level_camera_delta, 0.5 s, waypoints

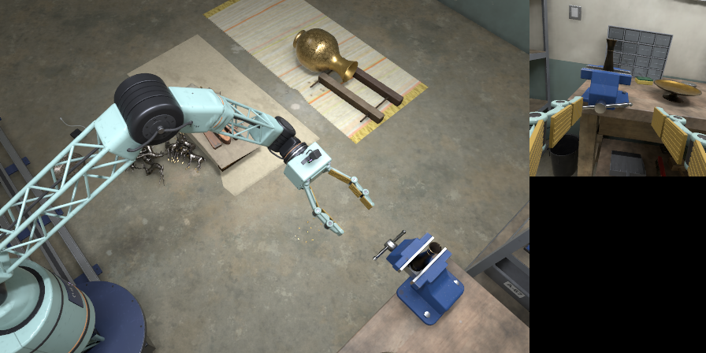R 254 1068 483, 65 19 -74, -75 0 -66, 117. Base. Camera 2051, -1 87 50, 100 1 0

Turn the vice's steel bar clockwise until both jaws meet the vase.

R500499501501501501506 B500500500
